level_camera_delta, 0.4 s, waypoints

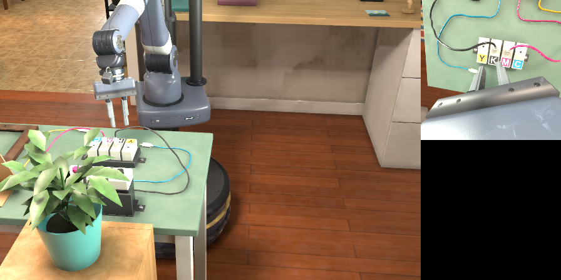R -257 697 1204, 10 95 -29, -94 -1 -34, 26. Base. Camera 802, 0 53 85, 100 0 0

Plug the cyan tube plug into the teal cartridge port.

R538504508534464519500 B500500500
